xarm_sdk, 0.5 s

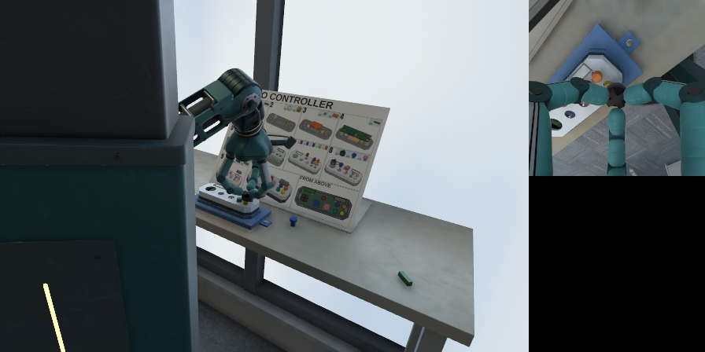R 218 -209 69, 0 -1 -100, -91 41 0, 19, tips 0 -18 136, 15 9 136, -16 9 136. Base. Camera -400 -141 376, 91 -15 -38, -14 -99 6
arm.set_servo_cartesian([217.7, -209.2, 69.4, -179.9, -0.5, -114.1])
arm.set_gripper_position(109)
arm.move_thumb(0.0, -18.0, 135.8)
arm.move_index(14.8, 8.5, 136.5)
arm.move_middle(-15.9, 9.2, 136.2)
base.move(0.0, 0.0, 0.0)

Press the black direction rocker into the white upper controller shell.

arm.set_servo_cartesian([295.6, -138.5, 71.3, -179.8, 0.0, -102.8])
arm.set_gripper_position(24)
arm.move_thumb(0.0, -15.6, 133.9)
arm.move_index(10.2, 5.8, 133.4)
arm.move_middle(-10.9, 6.2, 133.2)
